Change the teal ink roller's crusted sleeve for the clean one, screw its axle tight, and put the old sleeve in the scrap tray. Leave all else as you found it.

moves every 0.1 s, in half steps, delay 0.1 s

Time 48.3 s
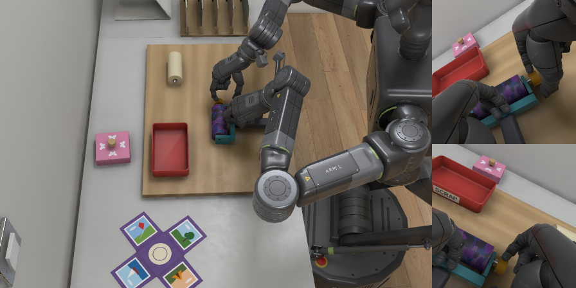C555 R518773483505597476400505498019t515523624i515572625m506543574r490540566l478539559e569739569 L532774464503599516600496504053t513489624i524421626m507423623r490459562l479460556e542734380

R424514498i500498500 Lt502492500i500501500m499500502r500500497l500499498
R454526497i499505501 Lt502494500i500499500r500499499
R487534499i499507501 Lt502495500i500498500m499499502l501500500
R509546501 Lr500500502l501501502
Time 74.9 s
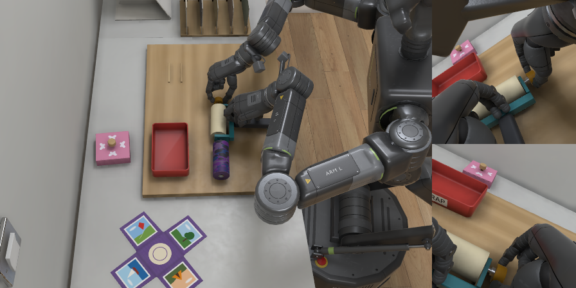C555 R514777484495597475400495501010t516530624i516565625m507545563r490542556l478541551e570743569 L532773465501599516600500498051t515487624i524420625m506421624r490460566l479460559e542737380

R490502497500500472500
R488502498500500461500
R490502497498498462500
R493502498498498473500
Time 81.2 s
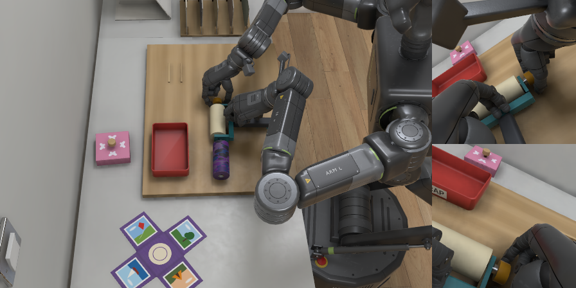C555 R511782484505597476400505502015t515523625i516562624m507543574r490540566l479540559e568743566 L532773465500599516600500498052t515487624i524420625m506421624r490460566l479460559e542737380

R478452500i499508501
R496456501t502510499i499509501
R532468500t502513499
R566494499t502511498i500503500
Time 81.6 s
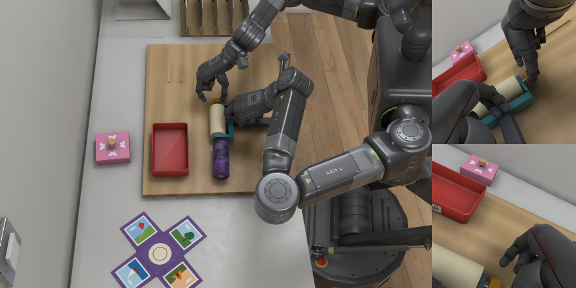C555 R508775484504597475400505501024t514517625i515568625m507543574r490540566l479540559e567739565 L532773465500599516600500498052t515487624i524420625m506420624r490460566l479460559e542737380

R575510500t500501499
R554526500t500498500i500501500
R523538499i500497500
R500550500i500489500 Lm499486505
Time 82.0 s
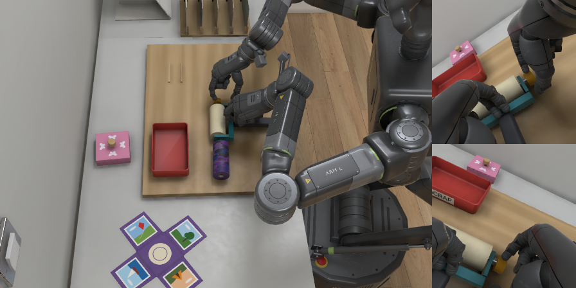C555 R519774484502597475400503502022t515525624i515581626m507543574r490540566l479540559e569739569 L532773465500599516600500498052t515487624i524420625m506421624r490460566l479460559e542737380

R487556501i500483499
R482548498i501478499
R474518500i501475498
R476496499i502481497
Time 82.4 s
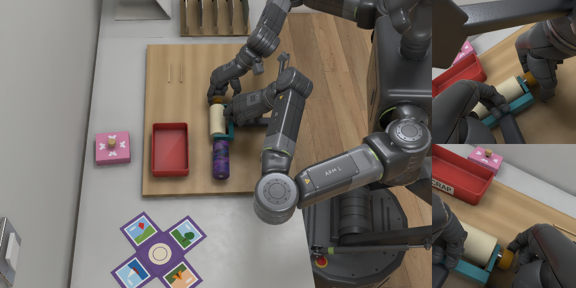C555 R517781484504597475400504502023t515523624i514578626m507543574r490540566l479540559e570743569 L532773465500599516600500498051t515487624i524420625m506422624r490460566l479460559e542737380

R484496498i502485497 Lm500485505
Lm500485505
Ri501493498
Ri500495498
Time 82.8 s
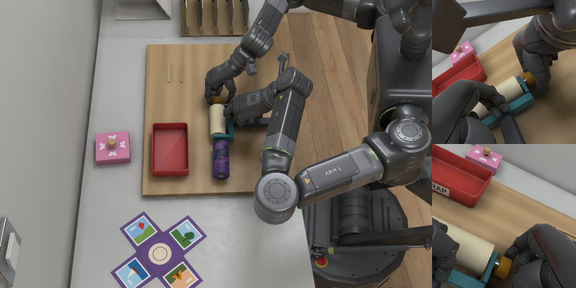C555 R514782484505597476400506502016t515523624i516566625m507543574r490540566l479540559e569742567 L532773465500599516600500498051t515487624i524420625m506421624r490460566l479460559e542737380

R497496499
R478498498500496500500i500496499 Lm499484505
R454500499500494500500i501497499
R452490498i501500500
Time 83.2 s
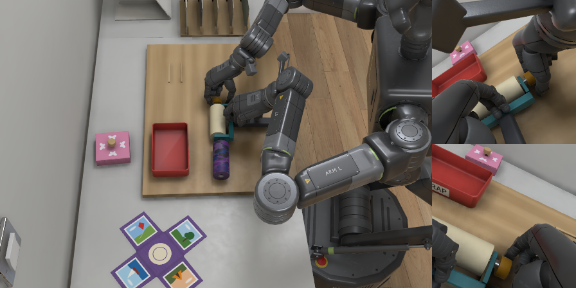C555 R514782484505597476400506501016t516523624i515564624m507543574r490540566l479540559e569742567 L532773465500599516600500498052t515487624i524420625m506421624r490460566l479460559e542737380

R471478498i500506501
R478462500499500503500t500506500i499507502
R479454502t501511499i499506501 Lm499486505
R505460502t501514499
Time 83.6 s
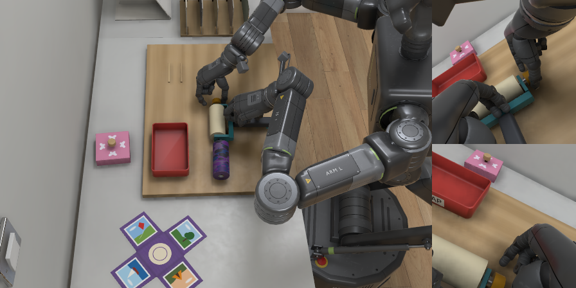C555 R508779483506597476400506499028t514512625i516568625m507543574r490540566l479540559e567740565 L532773465500599516600500498052t515487624i524420625m506419624r490460566l479460559e542737380

R544476502t502517498 Lm499487505
R572500502t501511498
R572514502t499500500 Lm499487505
R543528500t499496501
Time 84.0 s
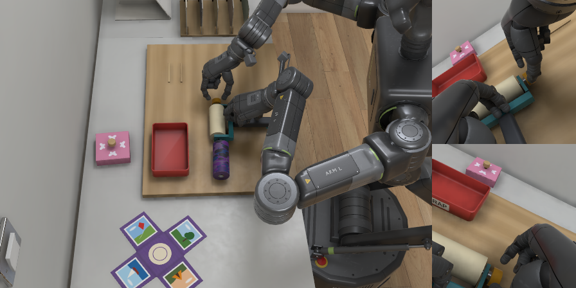C555 R514773483505597475400505499015t516528623i515571625m507543574r490540566l479540559e568738568 L532773465500599516600500498052t515487624i524420625m506420624r490460566l479460559e542737380

R514540499t499495501
R494552500i500488499
R485556500i500484499
R461542500i501479499
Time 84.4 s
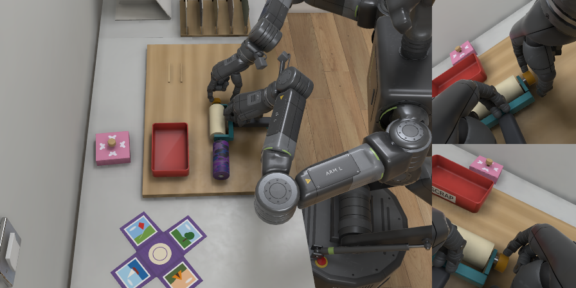C555 R518777484502597475400502499026t515523624i515585625m507543574r490540566l479540559e570740570 L532773465500599516600500498052t515487624i524420625m506420624r490460566l479460559e542737380

R435514498i502480498
R439492498i502488499
R461474498
R478458498i499505501
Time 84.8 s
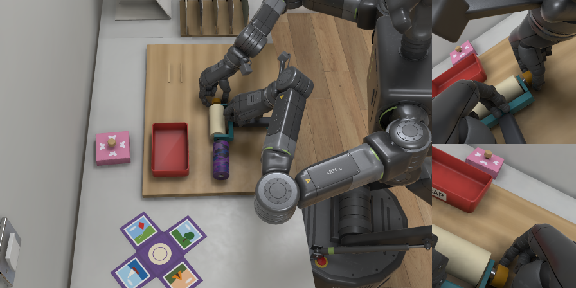C555 R509782484505597476400505499018t514520625i516562624m507543574r490540566l479540559e568742566 L532773465500599516600500498052t515487624i524420625m506420624r490460566l479460559e542737380

R478452500t502508499i499509501
R505460502t503513499
R544476502t503516498 Lm499488505
R572498502 Lm499488505
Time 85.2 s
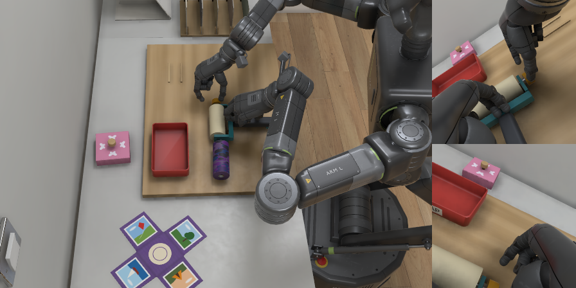C555 R507774483505597475400505499023t515518625i515569625m507543574r490540566l479540559e567738565 L532773465500599516600500498052t515487624i524420625m506419624r490460566l479460559e542737380

R572514502t499500500i500501500
R545528499t499496501
R514542499
R494552500i500489499
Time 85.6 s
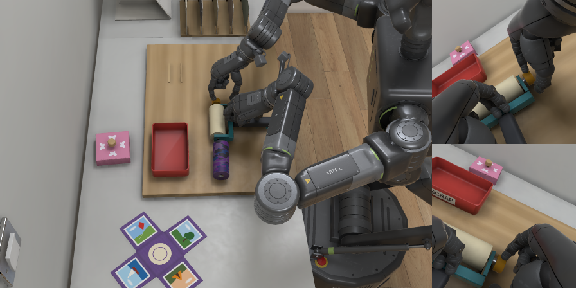C555 R519774484503597475400503499022t515525624i515581626m507543574r490540566l479540559e570739570 L532773465500599516600500498052t515487624i524420625m506420625r490460566l479460559e542737380

R485556500i500484499
R462542498i500479499
R435514498i501480498
R439492498i502487498
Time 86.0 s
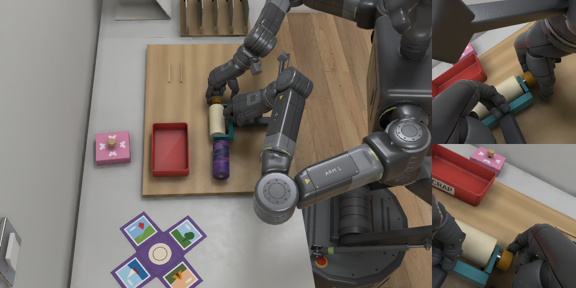C555 R515782484504597475400504499021t515523624i514573625m507543574r490540566l479540559e570742569 L532773465500599516600500498051t515487624i524420625m506421625r490460566l479460559e542737380

R461474498i501496499
R478460498i499505501
R478452500t501508499i499509502
R505460502t502513499
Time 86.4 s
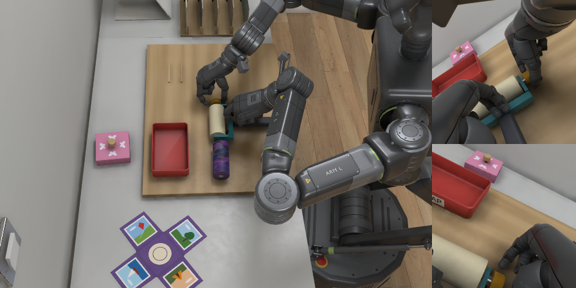C555 R508779483506597475400505499025t514513625i516563624m507543574r490540566l479540559e567740565 L532773465500599516600500498052t515487624i524420625m506420625r490460566l479460559e542737380

R544476502t502516498
R572500502
R572514502t499500500i500501500
R546528501t499496501
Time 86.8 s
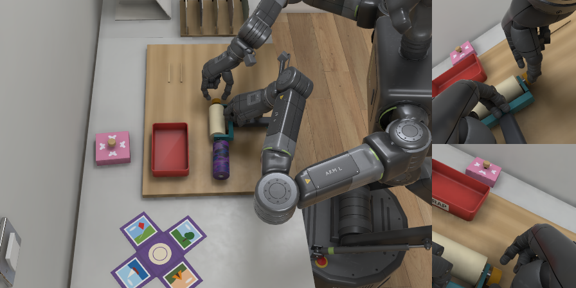C555 R514773484505597475400505499015t516527624i515570626m507543574r490540566l479540559e568738568 L532773465500599516600500498052t515487624i524420625m506420625r490460566l479460559e542737380

R515540500
R494552500i500488499
R485558500i500484499
R462544498i500479498
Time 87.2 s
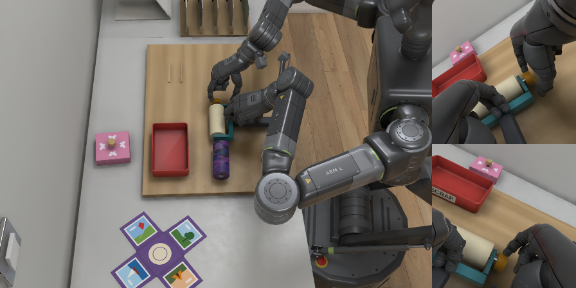C555 R518777484502597475400502499026t515523624i515586626m507543574r490540566l479540559e570740570 L532773465500599516600500498052t515487624i524420625m506420625r490460566l479460559e542737380

R435514498i501479498
R438492497i501486498
R461474498i501495499
R478460498i500506501
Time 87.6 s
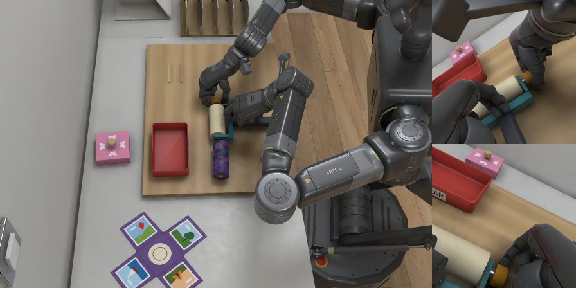C555 R509782484505597476400505499018t514520625i515562624m507543574r490540566l479540559e568742566 L532773465500599516600500498052t515487624i524420625m506420625r490460566l479460559e542737380

R478452500t502508499i499509502
R505458502t502512499
R546476501t503515498i500504500
R572498502t502510499i500502500
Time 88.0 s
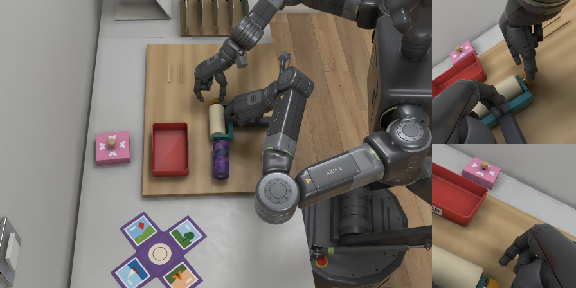C555 R507774483505597475400505499023t515518625i515569626m507543574r490540566l479540559e567738565 L532773465500599516600500498052t515487624i524420625m506419625r490460566l479460559e542737380

R572514502t500501500
R543528500t499497501
R515542500i500495499
R494552500t499497500i500488499 Lm498487504
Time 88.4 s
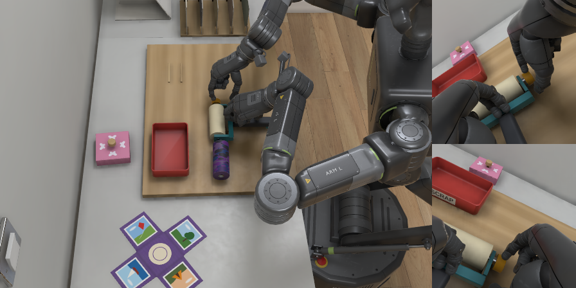C555 R519774484502597475400502499023t515525624i515582626m507543574r490540566l479540559e570739570 L532773465500599516600500498052t515487624i524420625m506420625r490460566l479460559e542737380

R485558500i500485499
R480546499503500501500i500484499
R477516496502500516500i501480498 Lm498488505
R481482495500500522500i502484498 Lm498488505
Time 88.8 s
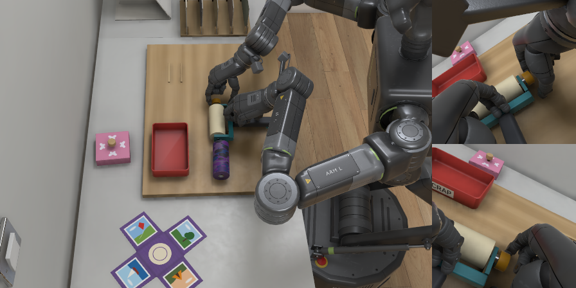C555 R516781484502597475400502499023t515522624i514577626m507543574r490540566l479540559e570742569 L532773465500599516600500498052t515487624i524420625m506420624r490460566l479460559e542737380

hold
R497492497500498504500 Lm499487505
hold
hold
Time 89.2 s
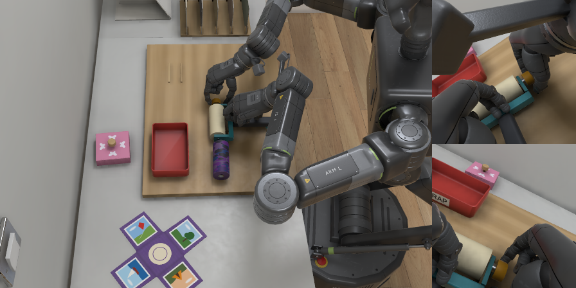C555 R513779483493597475400492499019t515522624i515569625m507543574r490540566l479540559e570742569 L532773466500599516600500498052t515487624i524420625m506420624r490460566l479460559e542737380

R501498497500500500500i501493498 L507518495m499488505
Ri501494498 L507504495e501492497
L505490496
R501496497i501495499 L501482497499498492500
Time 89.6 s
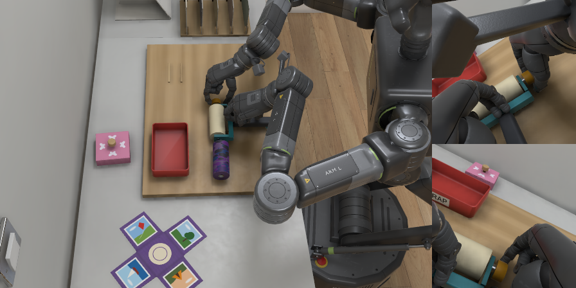C555 R513779483493597476400492499018t515522624i515568625m507543574r490540566l479540559e570742569 L532772465502599516600498497053t515487624i524420625m506418627r490460566l479460559e542735380

Ri500496499 L498486501500494494500
Ri500500501 L498496505501490497500m501506498
Ri500502500 L498518505m501510497
Ri500502500 L499534503m501509497
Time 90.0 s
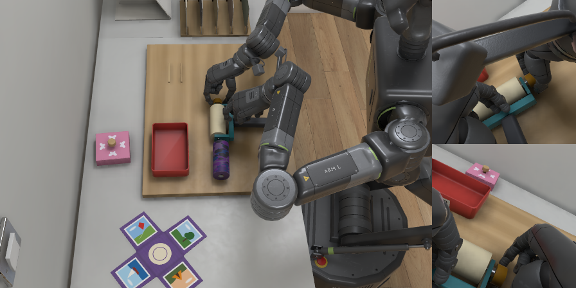C555 R513779483493597476400492499017t515522624i516565624m507543574r490540566l479540559e570742569 L532771465505599516600495501057t515487624i524420625m505411628r490460566l479460559e541734381

Ri499504500 L500536500
Ri499504501 L504534499499500498500
L506532500
hold
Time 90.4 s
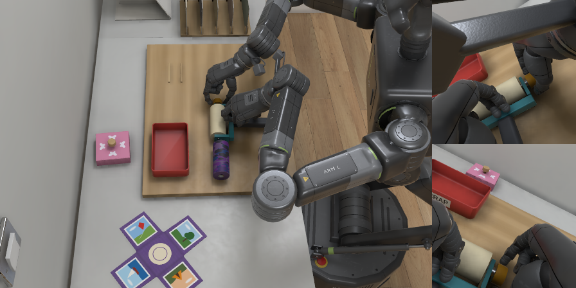C555 R513779483493597476400492499019t515522624i515570625m507543574r490540566l479540559e570742569 L531774466502599516600497503052t515487624i524420625m507420623r490460566l479460559e541737381

Ri500501500
Lm500499503
L508530499t500499501m499499504
R502498499t500505500i500495500 Lm499498504
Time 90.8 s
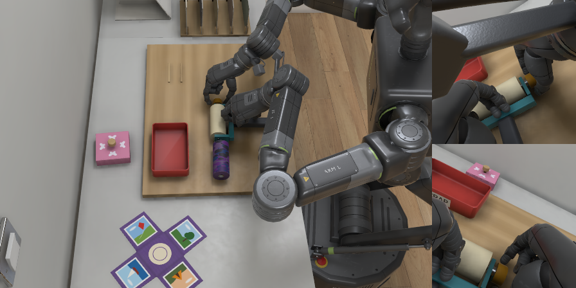C555 R513779483493597476400492499020t515522624i515571625m507543574r490540566l479540559e570742569 L531774466503599516600497503053t515488624i524420625m507421623r490460566l479460559e541737381

R504496499i500495500 Lt500498501m499498504
R506496498t500505500i500495500 Lm499497504
Rt500504500i500495500
R501498497t500504500i500499500 Lm500497504
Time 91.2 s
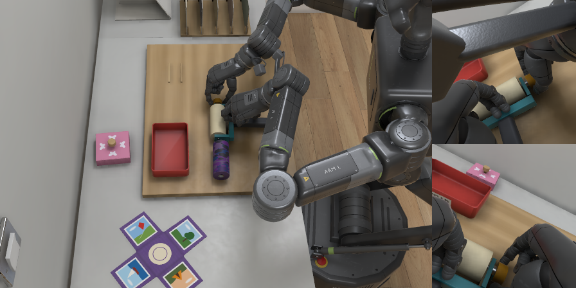C555 R514779483493597476400492499013t515528624i515568626m507543574r490540566l479540559e570742569 L531774466502599516600497503052t515487625i524420625m506421624r490460566l479460559e541737381

Rt500504500 Lm500496505
Rt501506498i502489497
Rt502521493i504474491m500500498r500500498l500500499 Lt500498500
Rt504534485i507462483m500500497r500500497l500500497 Lm499495504
Rt505537482i508460480m500500497r500500497
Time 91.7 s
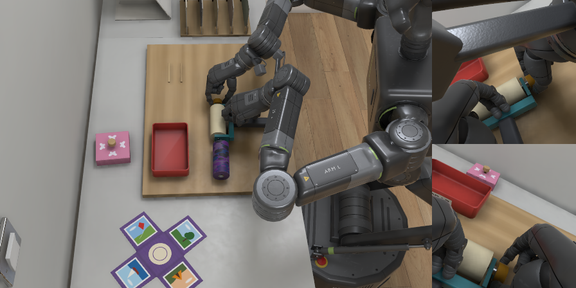C555 R514778483493597476400492499010t515530624i515566625m507543573r490540565l479540559e570742569 L530774466501599516600498503052t515488625i524420625m507421625r490460566l479460559e541737381

R500498500500500494500m500500497r500500497l501500498 Lt500497499m499494504
R497498499501500480500m500500497r500500497l501501498
R496498500501500470500m500500497l500501498 Lm499493504
R493498498501500465500m500500497r500500497l500500498 Lm499493505
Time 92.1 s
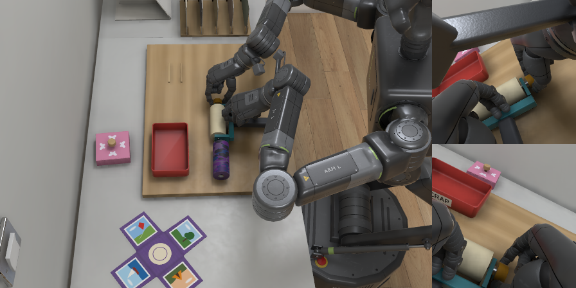C555 R513779483497597476400496499008t515531624i515566625m507544569r490540561l479540555e569741568 L531774466501599516600499503052t515488624i524420625m506421625r490460566l479460559e541737382

R496496500500500472500m500500497l500500498
R497496499500500483500 Lt501496500m500492505
Rm500500497r500501498l500501498
hold
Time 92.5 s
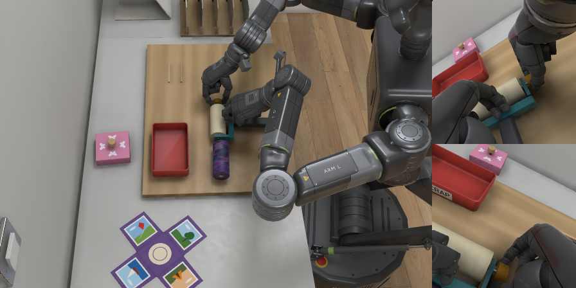C555 R513779483514596476401514499009t514531624i515566625m507544565r490540558l479540553e567739565 L531774466500599516600499503052t515488624i524420625m506421625r490460566l479460559e541737382

Lm499491504
R500496500499500498500t506537482m500501499r499501499l500501499
R498498501500500489500 Lm499490504
R496498500500500478500
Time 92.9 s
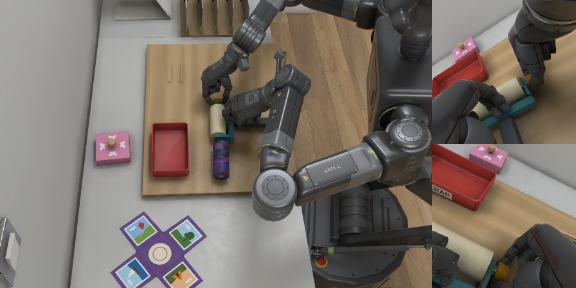C555 R513779483515596476401515499009t514531624i515566625m507544563r490541557l478542551e567739565 L531774466500599516600499503052t515487624i524420625m506421625r490460566l479460559e541737382

R496498500501500470500r500502499 Lm499490505
R496498500500500468500 Lt501497501
R496498500500500468500
R496498500501500470500
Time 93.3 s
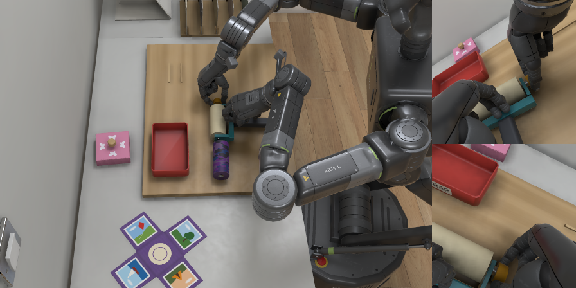C555 R513778483531592476405532499009t514531624i515565625m507545563r490543556l478542551e564737562 L531773466500599516600499503051t515487625i524420625m506421625r490460566l479460559e541737382

R497498499500498478500 Lm500489504
Lt501497500
hold
Lm500488504
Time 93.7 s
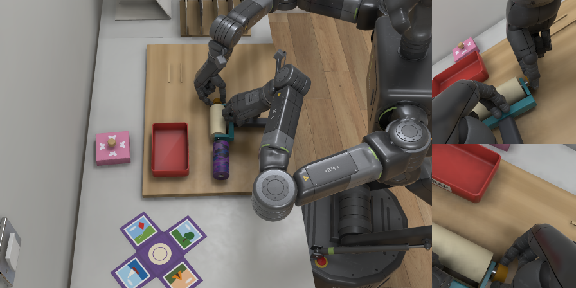C555 R512778483541588476409542499009t514530624i515565625m507545563r490543556l478542551e562737558 L531773466501599516600499503051t515486625i524420625m506420625r490460566l479460559e541737382

Lt501497499
R502502499500500489500
R500502500500500474500
R500502500501500470500 Lt500498500m499488504
R502504499500500478500 Lt500499500m499487504
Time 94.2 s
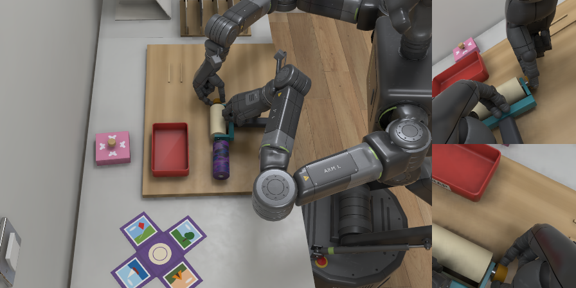C555 R512778483548584476413550499009t514531624i515565625m507545563r490543556l478542551e561736556 L531774466500599516600499503050t515485624i524420625m506420625r490460566l479460559e541737382

R504504499501500491500
Rt507538481i508463482
Lt500499500
R506502500t505529488i505471488
Rt502511497i502489497 Lt500500501
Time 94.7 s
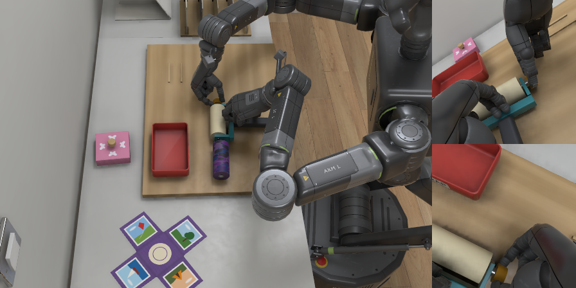C555 R512778483552582476416554499009t514531624i515565625m507545563r490543556l478542551e560736553 L531774466500599516600499503050t515485624i524420625m506420625r490460566l479460559e541737382

R506500500t500499500i499500500
R506500498t499499500i498501500 L506528500
R504498499t500498500i500501500 L506520498t500501500m500486504
R503480501t500497500 L506496498
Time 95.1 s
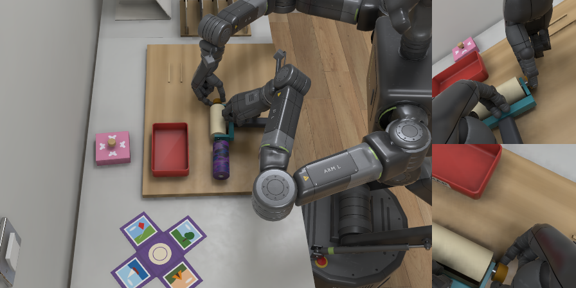C555 R513778483553581476416555499012t515530624i514569626m507545563r490543556l478542551e560736553 L531773466501599516600498503050t515485625i524420625m506420625r490460566l479460559e541737382

R503456503501500502500t500493500i501503500m500500502r500499501l500499501 L502470493
R513428512501500513500t500489500i500508499m500499506r500499502 L489454466504500499500t500501500e516472459
R526416522501500523500i500509499r500498506l501498505 L474450435507502506500m500502499
R537418533501500534500i500504500m499500506r500499504l500499504 L464466404508502510500m500510497
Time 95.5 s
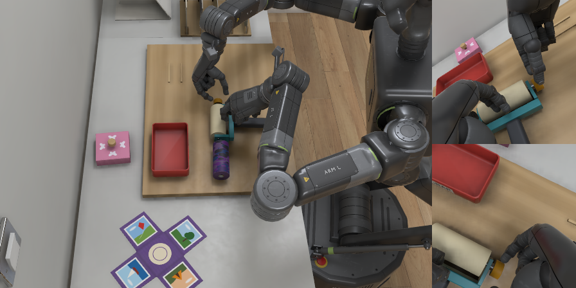C555 R513769484550583476414551499024t515521624i515575625m507544567r490542557l478541552e560733555 L529768462503599516600497503058t515486625i524420625m506407629r490460566l479460559e541734380

R540432536500500539500t500499500i500498500m499500506l501499506 L459484396509502512500m500511497
R539442538498500539500r500498503 L453498394509502512500
R536446535500500537500i500498500r500498503l501499503 L454500400509502512500
R525464525499500524500r500499503 L462504416508502510500
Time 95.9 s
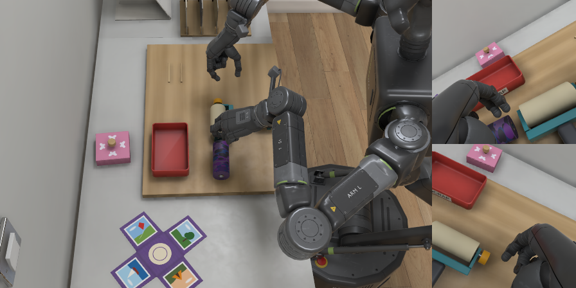C555 R520755491524594476403525500026t514518624i515576625m506543574r490539563l479539559e569726570 L520765441495597523600505501052t515487625i524420625m506419626r490460566l479460559e559734353

Rl500500501 L472506434506502509500
L484506461
Rr500501501 L493504483501500504500e518494486
Rr500501501 L500500500
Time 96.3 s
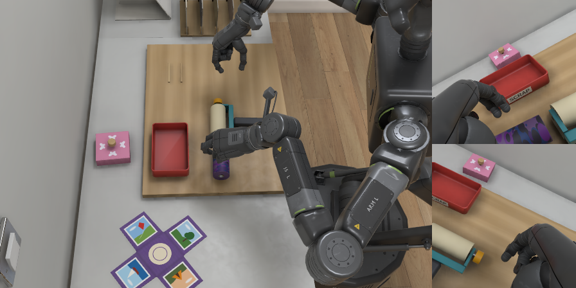C555 R521753492520595476402521499026t514518624i515575625m506543574r490539565l479539559e571726572 L516766432492596525600508500052t515487625i524420625m506419626r490460566l479460559e569734345

Rr500501501
hold
R503498501
hold
R505498502 L503500503
R506498504 L501500504
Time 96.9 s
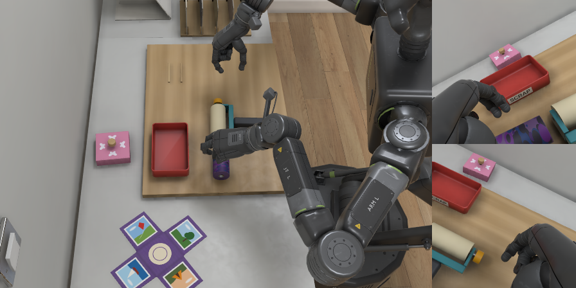C555 R521753493520595476402521499026t514518624i515575625m506543574r490540566l479539560e571726572 L516766432491596526600509500052t515487625i524420625m506419626r490460566l479460559e569733344

hold
hold
R503498501
hold
L503506501
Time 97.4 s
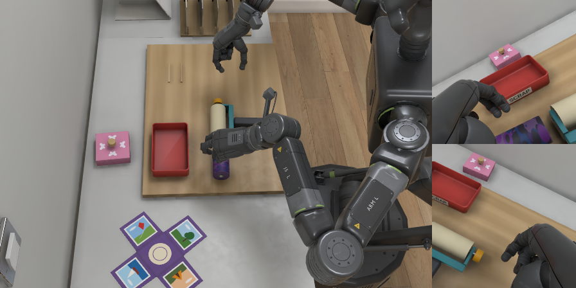C555 R522753493520595476402521499026t514518624i515575625m506543574r490540566l479539560e571726573 L516766432491596526600509500052t515487625i524420625m506419626r490460566l479460559e569734345

L503530501m500501500
L503552501
L503556501
L501542502
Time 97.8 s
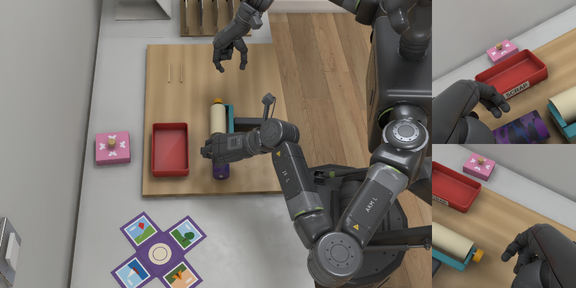C555 R522753493520595476402521499026t514518624i515575625m506543574r490540566l479539560e571726573 L516773432491596526600509500052t515487625i524420625m506420626r490460566l479460559e569735345

L500522500500500500500
hold
hold
L503498501
Lt500499500i500501500m500502500
